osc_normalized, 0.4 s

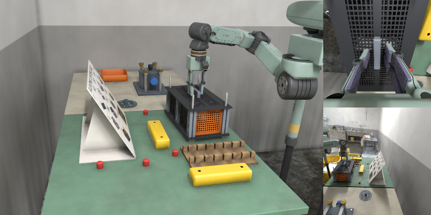R 556 -199 160, 0 -1 -100, 99 13 0, 34. Base. Camera 898 1010 549, -15 -92 -35, -99 15 2

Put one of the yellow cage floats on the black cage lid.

[0.131, 0.088, 0.216, 0.003, -0.002, -0.014, -0.23, 0.000, 0.000, 0.000]
